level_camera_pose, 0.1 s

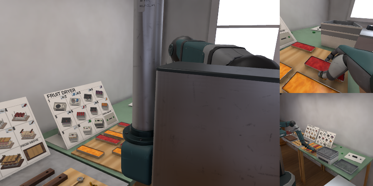R 52 518 1039, -53 80 27, 44 0 90, 25, tips 15 19 124, 15 74 125, 6 44 66. Base. Camera 548, 1 26 97, 100 -2 0
R513630510447580527544500590025t500500500i500500500m500500500 B500500500

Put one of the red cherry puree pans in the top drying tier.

R513624510446580527544500590010t501517497i502482496m500500497
